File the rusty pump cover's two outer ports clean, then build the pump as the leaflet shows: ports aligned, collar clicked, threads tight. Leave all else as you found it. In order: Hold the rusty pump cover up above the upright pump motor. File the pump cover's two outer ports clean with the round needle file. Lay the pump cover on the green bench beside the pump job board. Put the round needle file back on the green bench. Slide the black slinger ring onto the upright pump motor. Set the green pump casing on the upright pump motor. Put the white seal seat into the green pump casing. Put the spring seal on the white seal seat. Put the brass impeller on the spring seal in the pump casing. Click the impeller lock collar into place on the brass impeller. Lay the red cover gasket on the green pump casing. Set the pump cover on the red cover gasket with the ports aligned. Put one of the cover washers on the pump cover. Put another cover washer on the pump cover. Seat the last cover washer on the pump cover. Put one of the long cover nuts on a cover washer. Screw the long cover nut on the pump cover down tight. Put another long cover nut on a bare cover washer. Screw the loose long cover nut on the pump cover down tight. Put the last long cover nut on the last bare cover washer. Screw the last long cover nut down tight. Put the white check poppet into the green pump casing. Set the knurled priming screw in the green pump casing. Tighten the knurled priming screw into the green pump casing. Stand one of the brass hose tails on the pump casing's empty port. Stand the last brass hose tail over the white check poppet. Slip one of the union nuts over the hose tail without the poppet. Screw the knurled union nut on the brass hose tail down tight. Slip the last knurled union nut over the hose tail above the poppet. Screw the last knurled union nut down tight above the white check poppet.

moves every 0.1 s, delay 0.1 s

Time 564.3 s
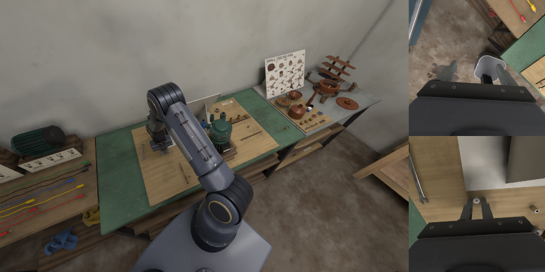C551 R442695375500600500590500544020e473572343 L348620243501600500548499588092e422539238 E454552

hold
R501502499500500500497
hold
R501502499500500500497
hold
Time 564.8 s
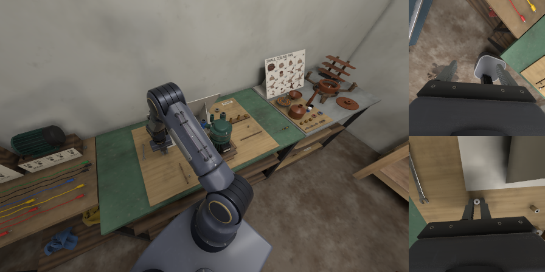C551 R442695374500600500590500544014e473572343 L348620243501600500548499588092e422538238 E454552

R501502499500500500497
R501502499500500500497
R501502499500500500497
R501502499500500500497
R501502499500500500497
R501502499500500500497
R501495499500500500497
R501483499500500500497
R501466500500500500497
R501453500500500500497
R505448499500500500497
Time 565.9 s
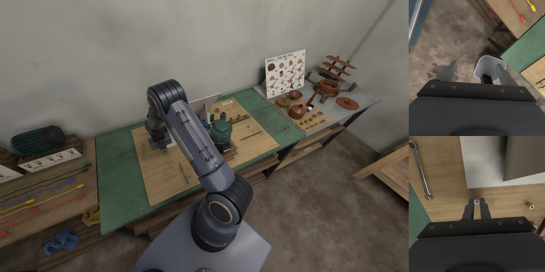C551 R442686374500600500590500544014e478564339 L348620243501600500548499588092e422538238 E454552

R513448499500500500497
R525452499500500500497
R538461499500500500497
R547470498500500499497
R551474499500501499497
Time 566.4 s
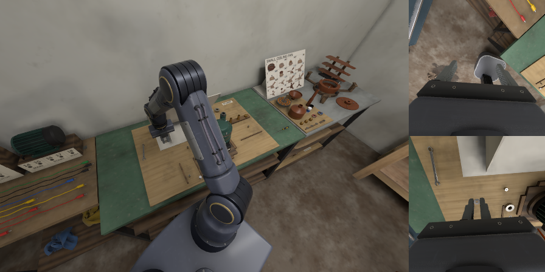C551 R454662374500600500590500544014e495547331 L348620243501600500548499588092e422538238 E454552

R552475499500500500497
R552476498499500500497
R553475498499500499497
R552476498500500499497
R551476498
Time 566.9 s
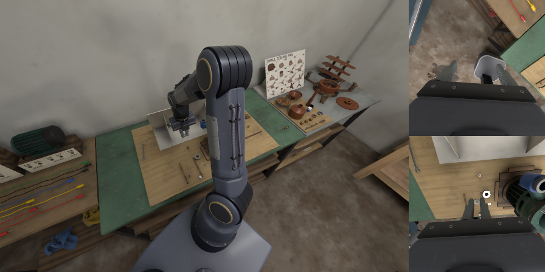C551 R482649373500600500590500544014e517538323 L348620243501600500548499588092e422539238 E454552

R551476498
R553478499500500500497
R555483498500500500497
R554488498500500500497
R552494498499500499497
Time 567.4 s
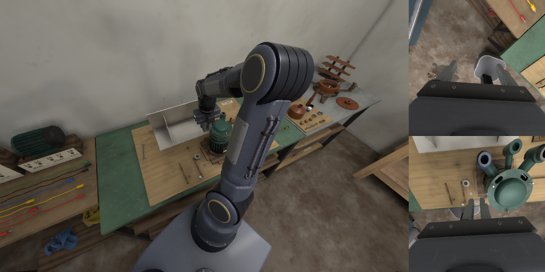C551 R509638373500600501590500544014e535535311 L347620243501600500548499588092e422539238 E454552

R545498498499500499497
R536500499
R523500499
hold
R502499499
